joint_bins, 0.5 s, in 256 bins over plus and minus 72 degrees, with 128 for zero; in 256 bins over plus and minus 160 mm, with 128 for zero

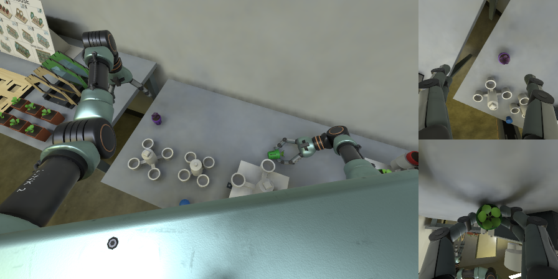R joints 6 35 47 87 -86 136, 381 -373 730, 9 77 -63, -99 0 -13, 39, tips 0 -28 145, 12 28 147, -12 28 147. L joints 51 0 48 0 -99 90, 657 237 911, 0 0 -100, 0 -100 0, 126, tips 0 75 145, 12 -74 147, -12 -74 147. Torso joints 759. Base. Head -9 63. Camera 117 -11 1500, 45 -7 -89, -15 -99 0

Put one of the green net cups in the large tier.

117 136 152 137 129 143 50 128 128 128 128 128 128 128 128 128 128 128 128 128 128 128 255 128 128 128 128 128 128 128 128 128 128 128 128 128 128 128
